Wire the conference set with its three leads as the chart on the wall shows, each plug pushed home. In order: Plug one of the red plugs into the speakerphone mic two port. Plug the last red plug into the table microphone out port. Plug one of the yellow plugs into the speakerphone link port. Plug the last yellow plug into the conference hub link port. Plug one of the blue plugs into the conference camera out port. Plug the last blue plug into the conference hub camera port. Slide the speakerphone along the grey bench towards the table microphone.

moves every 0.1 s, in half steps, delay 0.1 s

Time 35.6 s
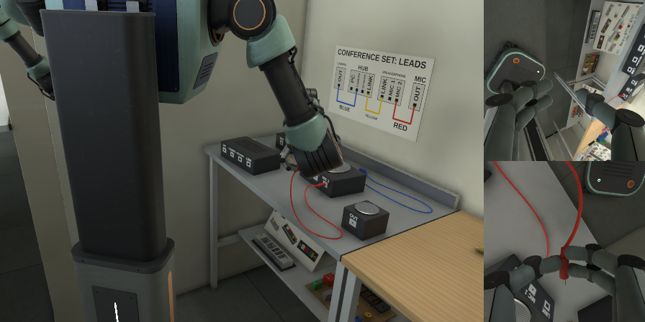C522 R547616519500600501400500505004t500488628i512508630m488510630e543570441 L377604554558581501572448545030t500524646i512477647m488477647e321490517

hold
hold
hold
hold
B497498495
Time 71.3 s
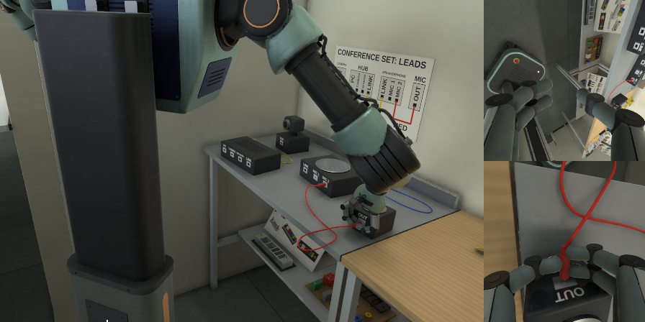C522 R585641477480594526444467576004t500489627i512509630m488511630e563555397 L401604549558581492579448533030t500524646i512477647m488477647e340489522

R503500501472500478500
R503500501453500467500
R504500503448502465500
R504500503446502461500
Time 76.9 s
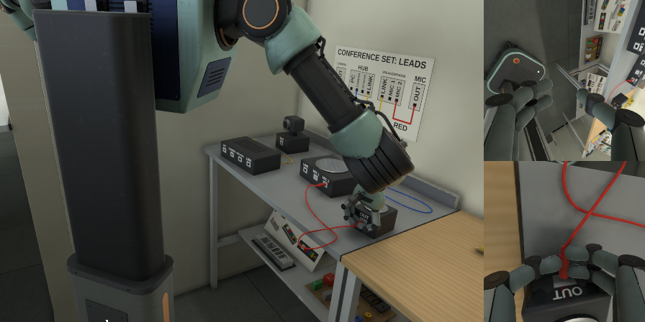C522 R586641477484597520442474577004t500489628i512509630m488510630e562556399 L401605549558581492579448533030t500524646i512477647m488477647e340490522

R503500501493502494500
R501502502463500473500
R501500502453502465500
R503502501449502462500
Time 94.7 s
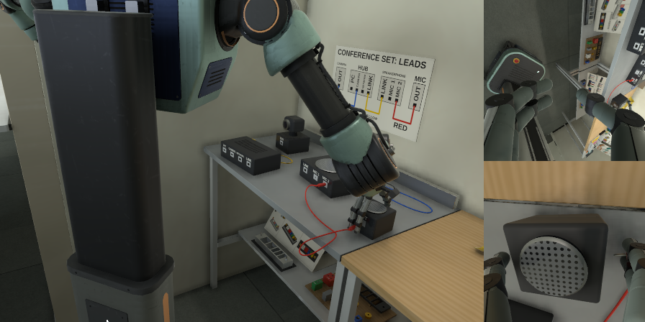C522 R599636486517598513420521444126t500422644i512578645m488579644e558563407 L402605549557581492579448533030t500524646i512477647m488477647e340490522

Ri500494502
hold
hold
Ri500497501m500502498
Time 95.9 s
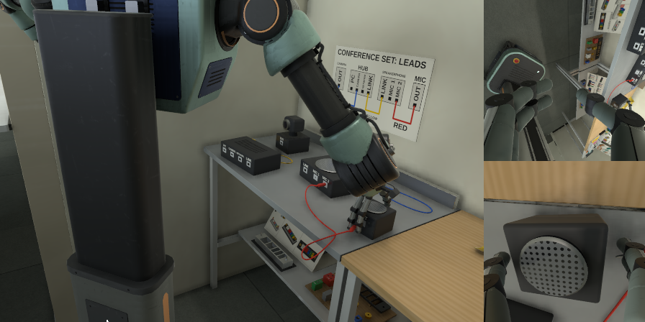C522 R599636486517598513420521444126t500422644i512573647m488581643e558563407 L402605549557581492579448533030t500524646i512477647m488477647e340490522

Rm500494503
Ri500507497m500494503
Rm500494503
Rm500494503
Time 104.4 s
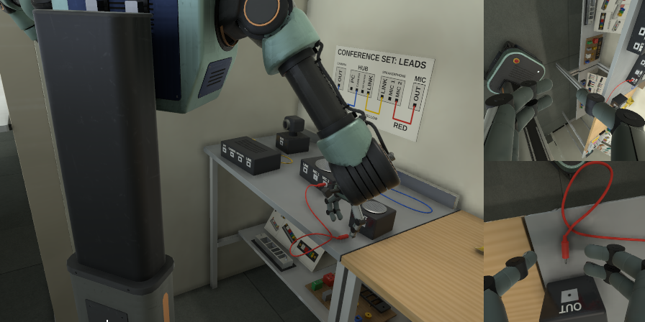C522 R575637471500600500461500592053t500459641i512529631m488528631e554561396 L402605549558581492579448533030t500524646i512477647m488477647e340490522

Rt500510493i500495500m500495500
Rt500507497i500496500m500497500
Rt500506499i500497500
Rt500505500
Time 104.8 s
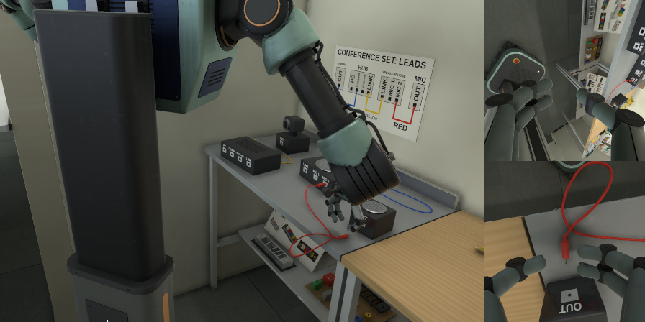C522 R575637471500600500461500592033t500471630i512522631m488521631e554561396 L402605549557581492579448533030t500524646i512477647m488477647e340490522

R500500500t500504500
R503500501500502500500t500506498i500497499m500497499
R504498503500504500500t500501500i500499500m500499500
Rt500504498i500496498m500496498
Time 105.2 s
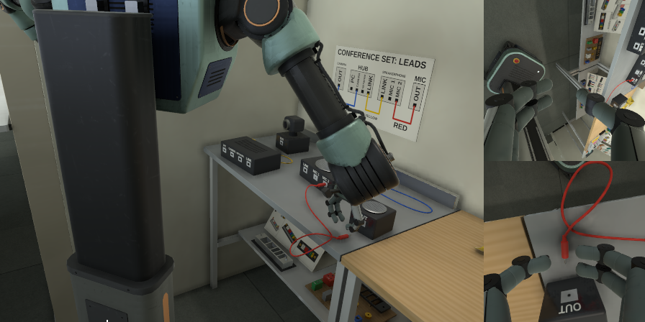C522 R575637472500600500461500592026t500477629i512520631m488520630e554562397 L402605549558581492579448533030t500524646i512477647m488477647e340490522

Rt500500501i500501501m500501501
hold
Ri500502501m500502501
R501506497
R501522497
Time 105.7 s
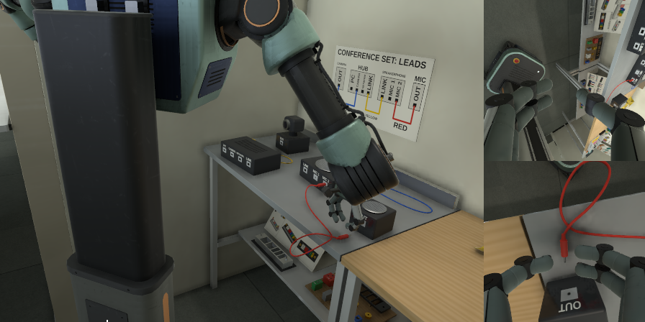C522 R575637472500600500462500593024t500479630i512519631m488520631e554562397 L402605549557581492579448533030t500524646i512477647m488477647e340490522

R499534498
R499538498
R499534498500498500500
R499524498
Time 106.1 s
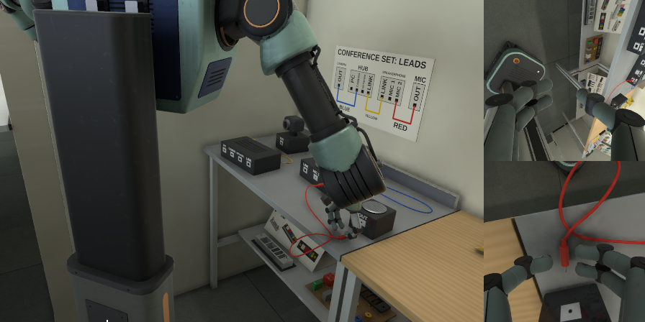C522 R575644472500600500462500593024t500479630i512520631m488520631e550565399 L402605549558581492579448533030t500524646i512477647m488477647e340490522

R499518498
R501516497
R501512497
R499508498
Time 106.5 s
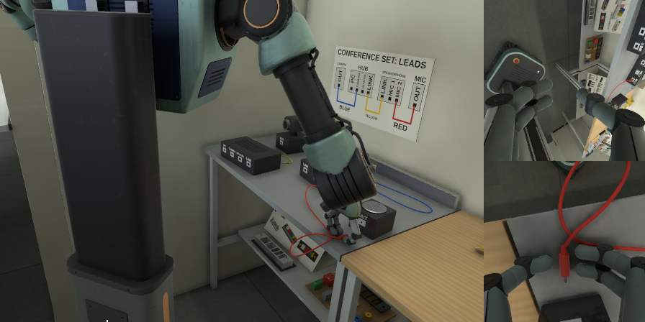C522 R575649472500600500462500592024t500479630i512520631m488520631e547567401 L402605549558581492579448533030t500524646i512477647m488477647e340490522

hold
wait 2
Ri500501500
Rt500504500i500497500m500497500
Rt500506500i500495500m500495500
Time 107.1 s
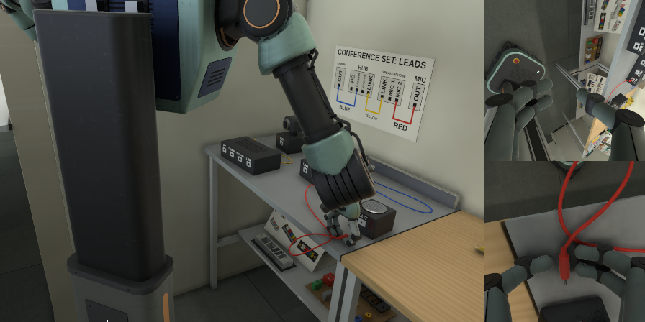C522 R575649472500600500461500592024t500479629i512519630m488519630e547568401 L401605549558581492579448533030t500524646i512477647m488477647e340490522

hold
Ri500495500m500495500
Rt500503500i500495500m500495500
Ri500495500m500495500
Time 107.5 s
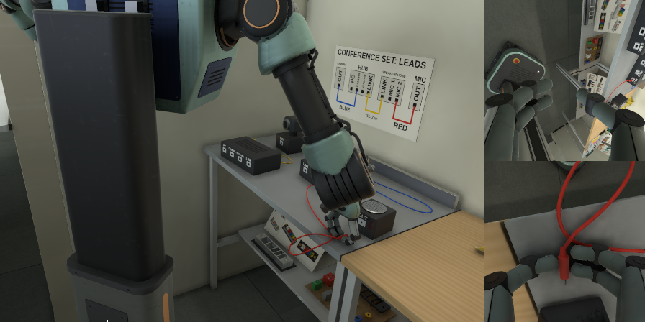C522 R575649472500600500462500592013t500484629i512514630m488514630e547568402 L401605549558581492579448533030t500524646i512477647m488477647e340490522

Rt500503500i500495500m500495500
Rt500499500i500495500m500501500
Ri500495500m500501500
Rt500502499i500498499m500498499
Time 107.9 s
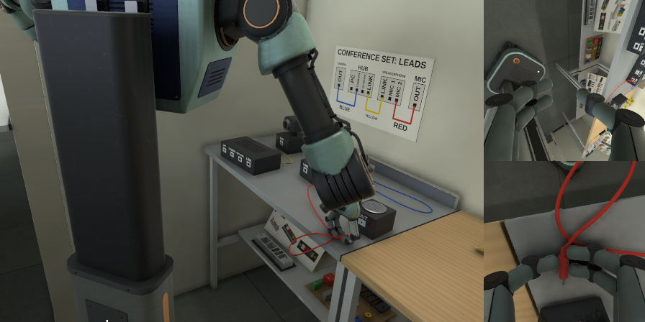C522 R575649472500600500462500592008t500485630i512510631m488511631e547568401 L401605549558581492579448533030t500524646i512477647m488477647e340490522

Rt500508496i500495497m500492497
Rt500514492i500491494m500488494
R501500497t500515491i500489494m500488494
Rm500488494
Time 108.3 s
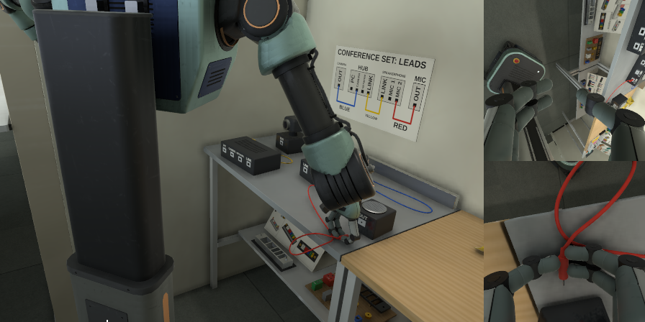C522 R575649472500600500462500592005t500488629i512508630m488510630e547568402 L401605549558581492579448533030t500524646i512477647m488477647e340490522

hold
Ri500489494
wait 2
R501492497
R501484497
R504476500501494502500
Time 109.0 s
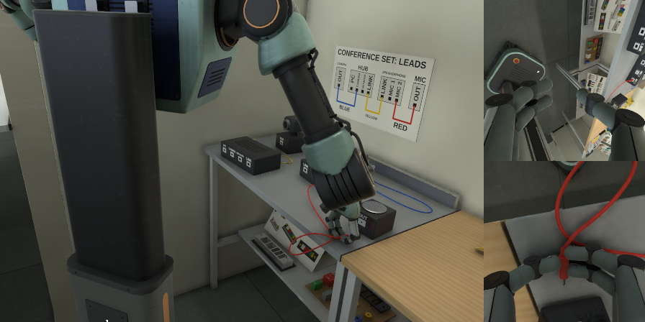C522 R575649472500600500462500592004t500488629i512508630m488510630e547568401 L401605549558581492579448533030t500524646i512477647m488477647e340490522

R511470499500486504500
R517470499496476506500
R522474501495470509500
R521482501497474508500
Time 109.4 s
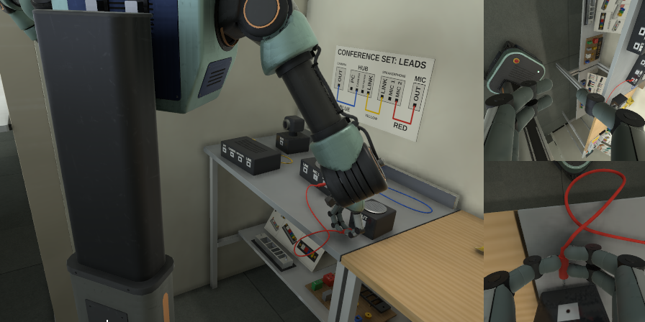C522 R577643472497600498453500588004t500488629i512508630m488510631e552565401 L401605549558581492579448533030t500524646i512477647m488477647e340490522

R513488500498482505500
hold
R501496497
hold
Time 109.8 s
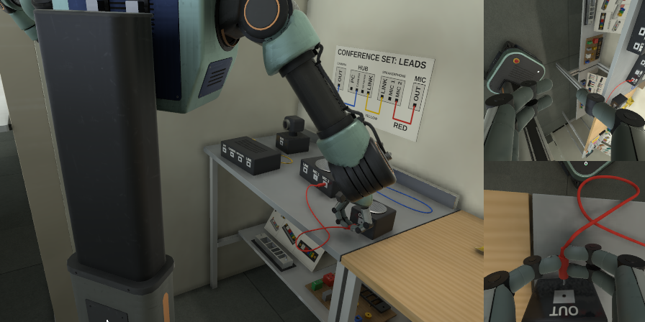C522 R580641473493600496441499581004t500488629i512508630m488510631e555563403 L402605549557581492579448533030t500524646i512477647m488477647e340490522

hold
hold
hold
hold
hold
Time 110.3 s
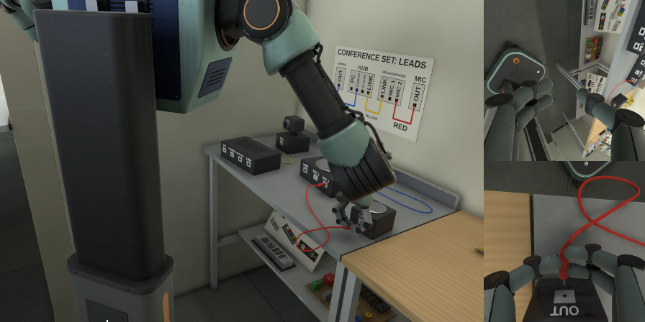C522 R580641472494600496441499581004t500488629i512508630m488510631e555563403 L402605549558581492579448533030t500524646i512477647m488477647e340490522

hold
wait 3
R508500503504496494500
R515500508507494488500
R515500508506496490500
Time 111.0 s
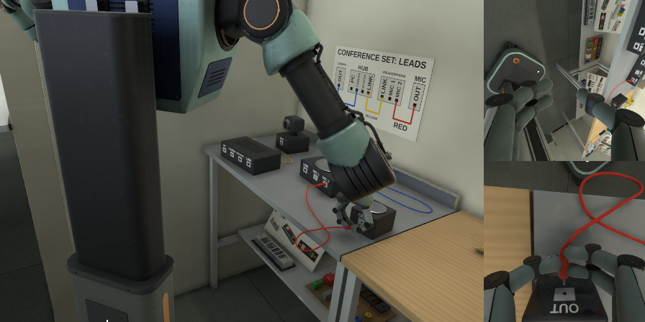C522 R581641473497600498439500580004t500488629i512508630m488509631e555563403 L402605549557581492579448533030t500524646i512477647m488477647e340490522

R511500506
R509498505
R509498505
R508498503
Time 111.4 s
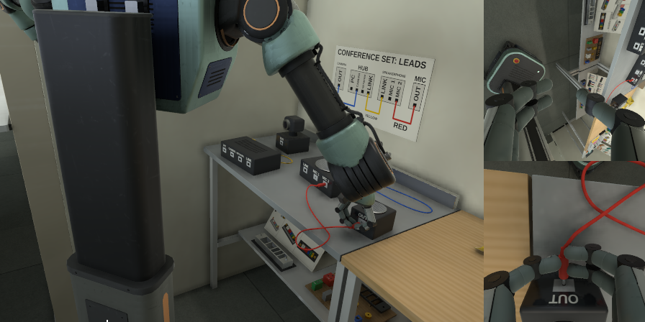C522 R584641475499600499439500579004t500488629i512508630m488509631e555563403 L402605549558581492579448533030t500524646i512477647m488477647e340490522

R508500503
hold
R505498502
hold
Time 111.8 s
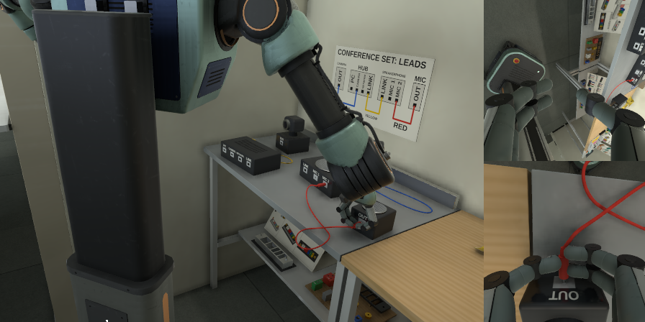C522 R585641475500600499439500579004t500488629i512508630m488510631e555564404 L401605549558581492579448533030t500524646i512477647m488477647e340490522

hold
R504500500
R506500504505500502500
R505500502523500516500
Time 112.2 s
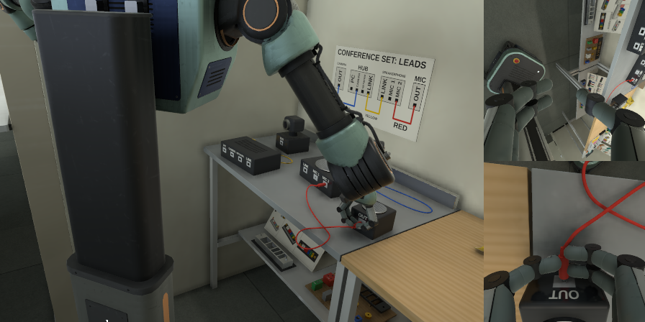C522 R585641476499600500439500579004t500488629i512508630m488509631e555564405 L401605549558581492579448533030t500524646i512477647m488477647e340490522

R506500499542500529500
R506500499550500536500
R506498499547500535500
R506498499519502511500
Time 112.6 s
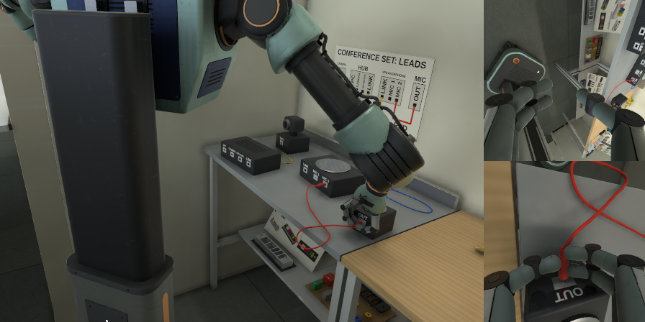C522 R585641476479594528442465574004t500488629i512508630m488509631e562555397 L401604549558581492579448533030t500524646i512477647m488477647e340490522

R505500502482502484500
R502500504460500470500
R504500503450500464500
R504500503447500463500
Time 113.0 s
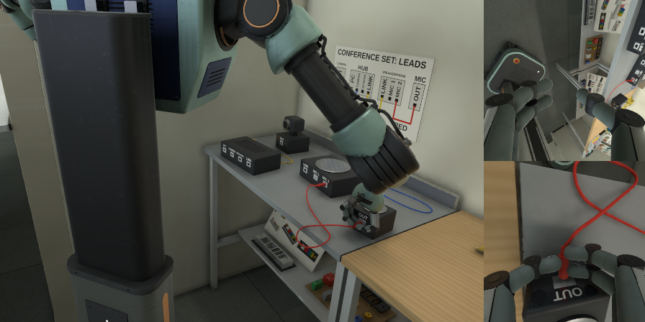C522 R585641476489598515439482577004t500488629i512508630m488509631e561556398 L401605549558581492579448533030t500524646i512477647m488477647e340489522

R505500502446500461500
R505500502445500459500
R505500502446502461500
R505498502467502476500
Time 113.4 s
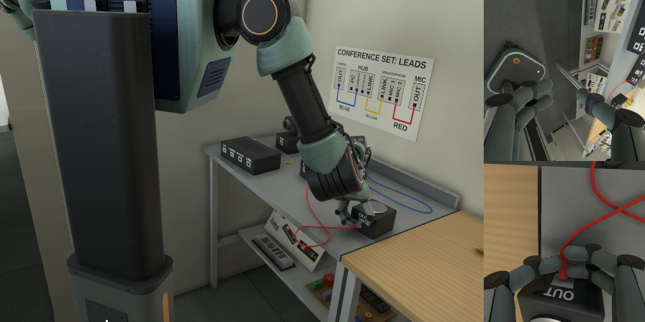C522 R586641476517596476441529575003t500488629i512508630m488509630e547571415 L401605549558581492579448533030t500524646i512477647m488477647e340489522

R504498500506500504500
R508500498539498526500t500514491i500489493m500487493
R507498497552498535500
R505498497554500539500
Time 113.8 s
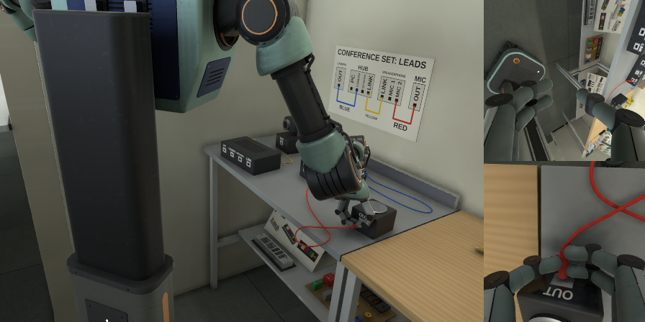C522 R586641476511598484440519577003t500488629i512508630m488509630e547572415 L401605549558581492579448533030t500524646i512477647m488477647e340490522

R504500498555500541500
R504500498551502538500
R504500498550502536500
R504500498543502531500
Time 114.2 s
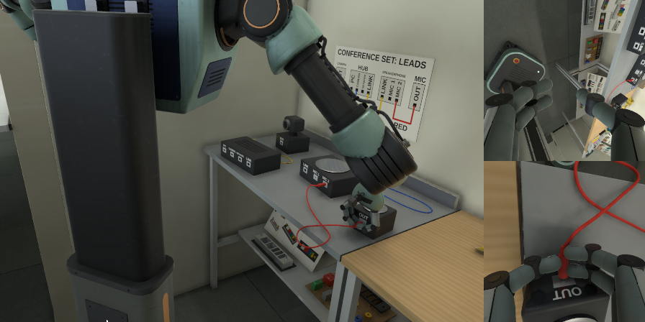C522 R585641477484596521441473576004t500488629i512508630m488509630e561557399 L401604549558581492579448533030t500524646i512477647m488477647e340489522

R504500500511500506500
R503500501474500481500
R502500504453500467500
R504502503450500464500
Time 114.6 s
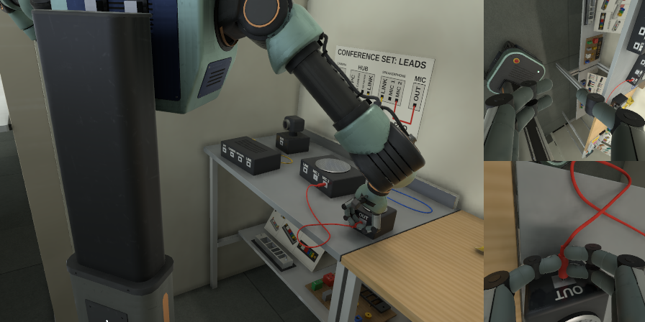C522 R586641477484597520440474576004t500488629i512508630m488509630e563555397 L401604549558581492579448533030t500524646i512477647m488477647e340489522

R505500502465502472500
R504498500485502487500
R506500499
hold
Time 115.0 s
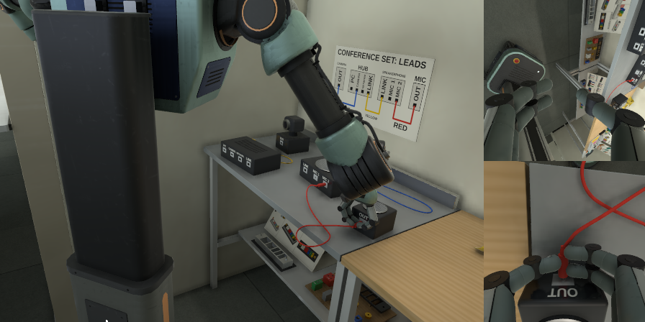C522 R586641477500600500439500579004t500488629i512508630m488509631e556564405 L401605549558581492579448533030t500524646i512477647m488477647e341489522

R506500499500500500500t500515490i500488493
R504500498t500511493i500492495m500491495
R501500497t500500498i500503498m500502498
Rt500492500i500511500m500510500
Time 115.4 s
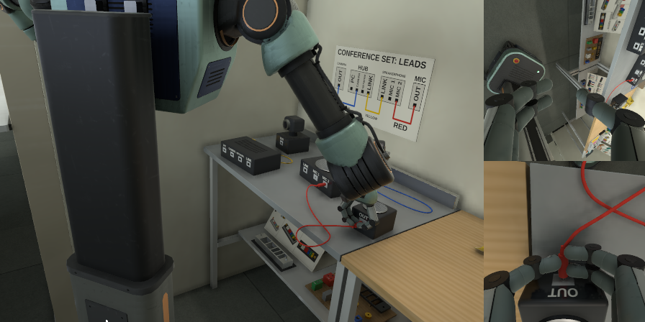C522 R586641477500600500439500579004t500488629i512508630m488509631e556564406 L401605549558581492579448533030t500524646i512477647m488477647e340489522

Rt500489501i500513500m500512500
Rt500489502i500513502m500511501
Rt500495501i500506501m500505501
Rt500499499i500501500
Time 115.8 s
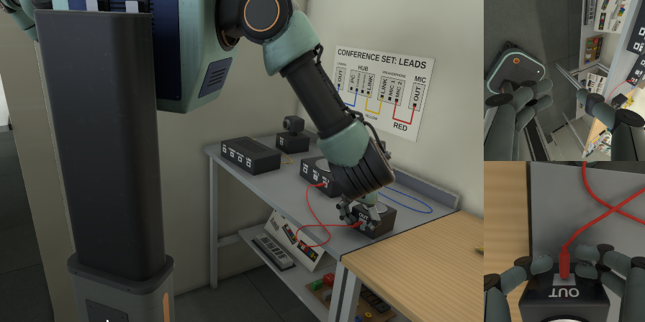C522 R586641476500600500439500579027t500477630i512521631m488521631e556564405 L402605549557581492579448533030t500524646i512477647m488477647e340490522

Rt500501499
R499498498
R498480496
R497458495500502500500
R499436494500518500500
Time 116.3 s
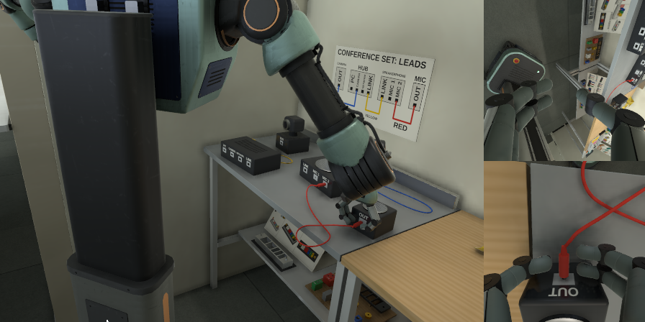C522 R586640476500600500439500579027t500478629i512521630m488521631e556563405 L402605549558581492579448533030t500524646i512477647m488477647e340490522

R499424498500536500500
R504430503502554499500
R509448505502564499500
R515470508504570498500
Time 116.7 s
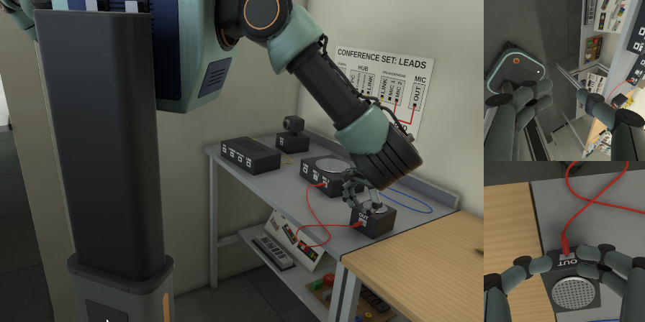C522 R586625476501600500460500592027t500478629i512521630m488521631e565554400 L402604549558581492579448533030t500524646i512477647m488477647e340490522

R519484511506572495500
R521492512508572494500
R519496511509568496500
R519496511511570495500
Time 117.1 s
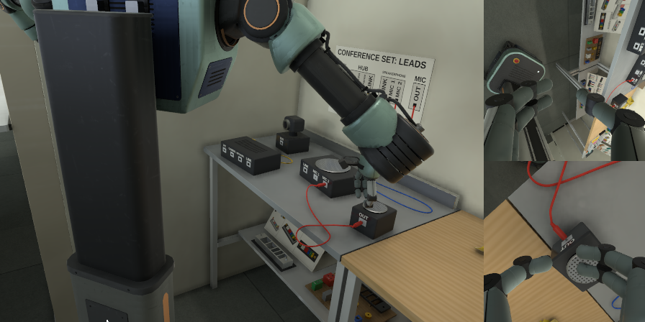C522 R590621479505600503512496599026t500478629i512521630m488521631e567552401 L402605549557581492579448533030t500524646i512477647m488477647e340490522

R519496511511570495500
R520496510512568497500
R521496512513570499500
R518496509513556499500
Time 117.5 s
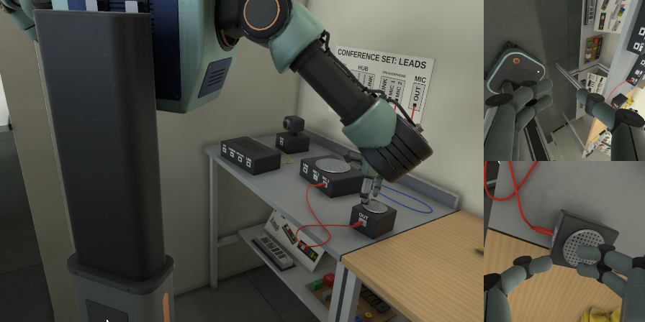C522 R594620482510599507559488580026t500478629i512521630m488521631e567552401 L402605549557581492579448533030t500524646i512477647m488477647e340490522

R509496505508538498500
R504496500504520498500
R502498499502506499500
hold
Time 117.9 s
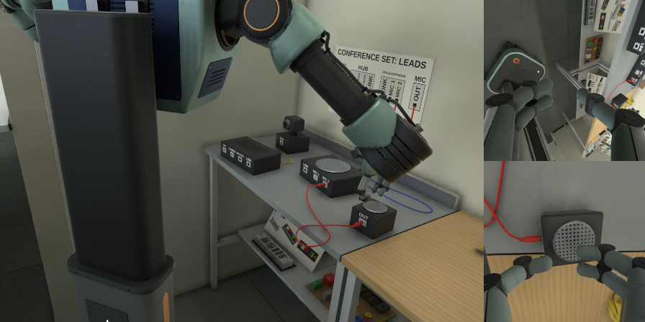C522 R597620484514599509580483557026t500478629i512521630m488521631e567552402 L402605549557581492579448533030t500524646i512477647m488477647e340490522

R499498498
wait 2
Rt500498502i500502502m500501501
Rt500483509i500517510m500516509
Rt500456511i500546513m500546512
Rt500437501i500565502m500565502
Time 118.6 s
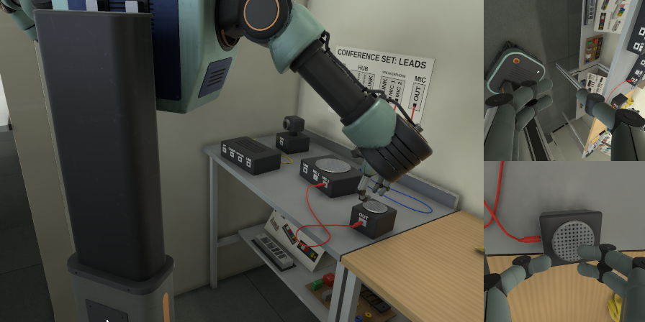C522 R597620484514599510580483557034t500474632i512525634m488525634e567552402 L402605549557581492579448533030t500524646i512477647m488477647e340490522

Rt500438487i500563487m500564487
Ri500540484m500540484
hold
hold
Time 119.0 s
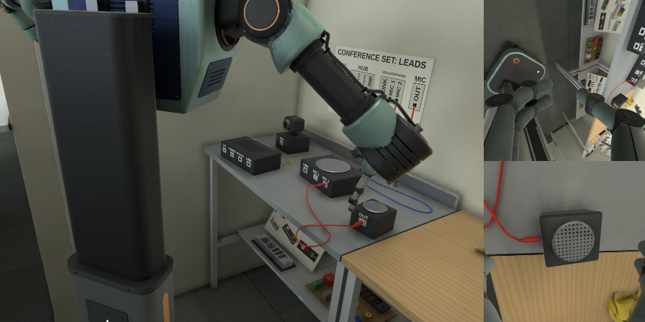C522 R597620484514599510580483557126t500404630i512596633m488597632e567552402 L402605549557581492579448533030t500524646i512477647m488477647e340490522

hold
R501506497t500505504i500495503m500494503
R500516496i500489507
R500524496t500505504i500494503m500494503
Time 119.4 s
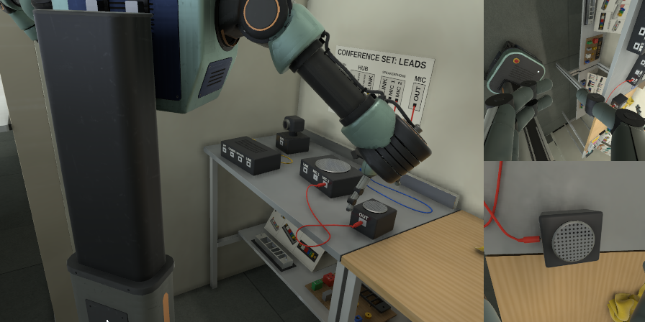C522 R597621484514599510580483557126t500401628i512599631m488597632e567552402 L402605549557581492579448533030t500524646i512477647m488477647e340490522

R498526496t500504504i500495503m500496502
R501528497i500497502
R501528497t500503503
R500522496502502499500t500501500m500498501
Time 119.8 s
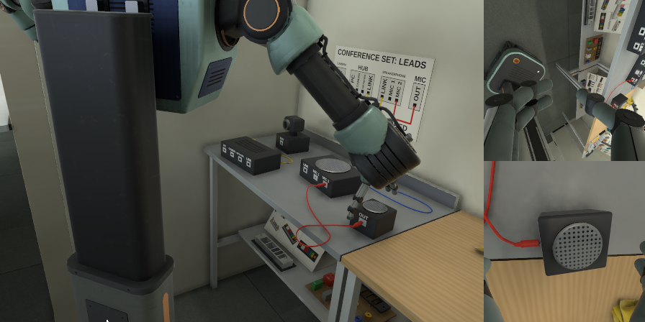C522 R597627483514599510580483557126t500406632i512592635m488591635e564556403 L402605549557581492579448533030t500524646i512477647m488477647e340490522

R498512496t500507505i500493504m500493505
R498506496t500502501i500497501m500499501
Rt500506504i500494503m500496502
Rt500498499i500503498m500503498
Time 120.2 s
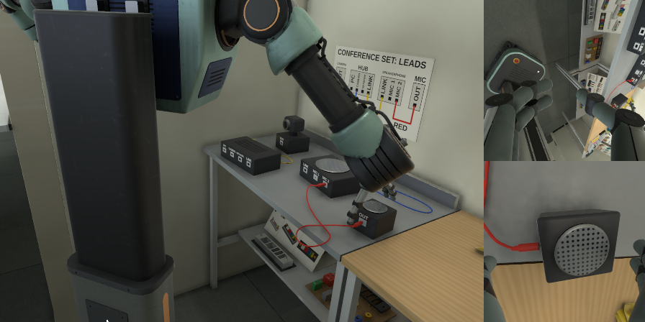C522 R597630483514598510581483556126t500411636i512586638m488587638e562558403 L402605549557581492579448533030t500524646i512477647m488477647e340490522

Ri500504498m500503498
R501500497
R502508499
R500516500
R498518501
